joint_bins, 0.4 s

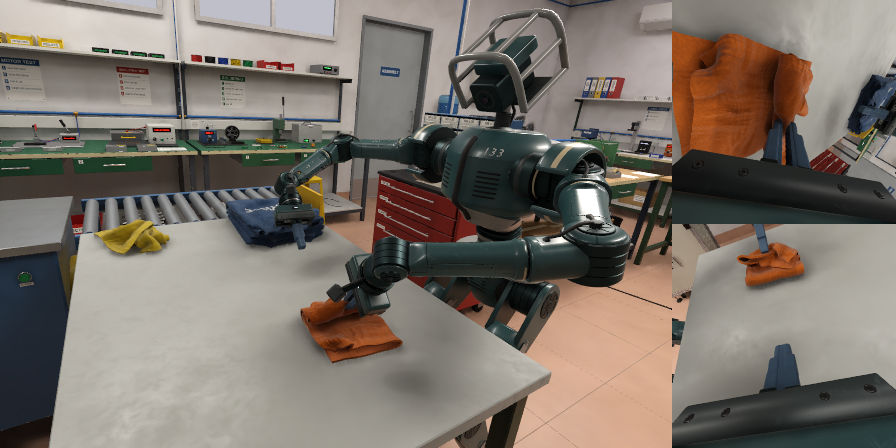R joints 85 63 -103 89 -40 53 -82, 489 -226 876, 9 76 -65, 99 -12 0, 0. L joints 79 37 -92 80 -60 60 23, 515 76 863, -8 -64 -77, -10 -76 64, 7. Torso joints 347. Base. Camera 910 641 1274, -49 -81 -33, -86 50 6

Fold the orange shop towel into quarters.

128 128 128 128 128 128 128 0 112 133 136 116 141 128 101 16 128 128 128 128
